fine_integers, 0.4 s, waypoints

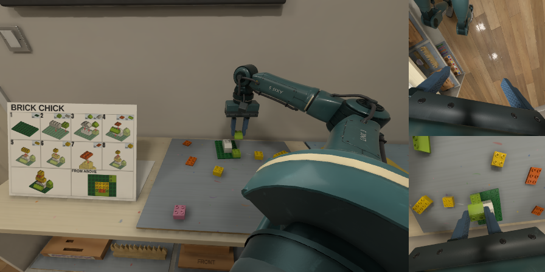R 338 -552 129, 0 1 -100, 73 69 0, 31. L 282 306 277, 0 0 -100, 0 100 0, 110. Base. Head -49 32. Camera 88 -67 444, 56 -64 -53, -75 -66 0
33841,-55163,12892,-12407,-28777,-115,3056,28207,30636,27653,3,-31416,3,11000,0,0,0,-8514,5620

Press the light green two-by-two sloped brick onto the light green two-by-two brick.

33447,-55325,8047,-12319,-28789,-96,131,28227,30630,27648,2,-31416,0,11000,10,-5,2,-8511,5620
